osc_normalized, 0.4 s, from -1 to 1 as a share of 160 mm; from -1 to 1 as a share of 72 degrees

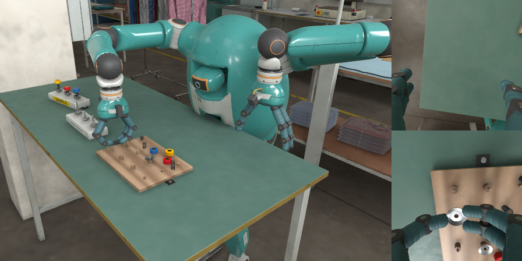R 552 -12 52, 0 1 -100, -99 14 0, 17, tips 0 -20 129, 12 15 131, -12 15 131. L 352 361 139, 0 0 -100, 0 -100 0, 126, tips 0 75 145, 12 -74 147, -12 -74 147. Camera 1068 763 531, -67 -60 -43, -67 74 2

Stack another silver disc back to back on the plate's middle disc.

[-0.121, -0.552, 0.091, 0.000, 0.000, 0.000, 0.96, 0.000, 0.000, 0.000, 0.000, 0.000, 0.000, 0.000, 0.000, 0.000, 0.000, 0.000, 0.000, 0.000, 0.000, 0.000, -1.00, 0.000, 0.000, 0.000, 0.000, 0.000, 0.000, 0.000, 0.000, 0.000]
